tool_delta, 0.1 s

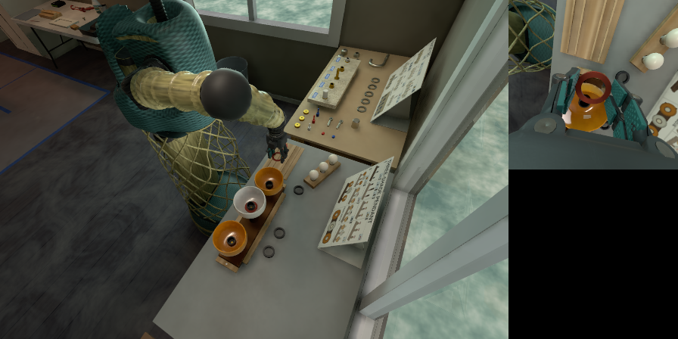R 22 931 781, 1 100 0, 86 -1 -51, 54. Base. Camera 1144, -8 80 60, 100 10 0

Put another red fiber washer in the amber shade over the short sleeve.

R440501491500499500490
